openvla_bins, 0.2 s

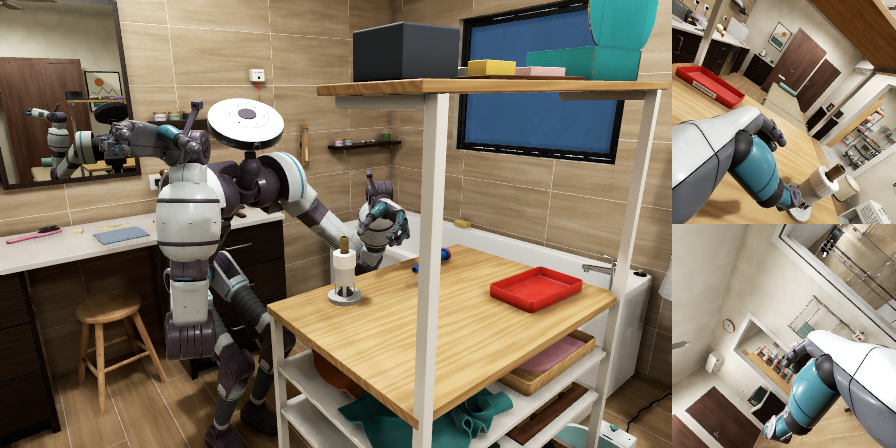R -302 -136 746, 56 27 -78, -81 -2 -59, 93, tips 21 1 153, 30 115 155, 6 115 154. L 115 28 1246, -54 58 -61, -81 -17 56, 75, tips 21 -12 154, 30 -107 155, 6 -109 155. Camera 519, -2 -96 -28

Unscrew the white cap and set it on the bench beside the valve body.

162 106 141 121 103 132 201 128 128 128 128 128 128 128 128 128 107 145 112 130 137 126 177 128 128 129 128 127 128 128 128 128
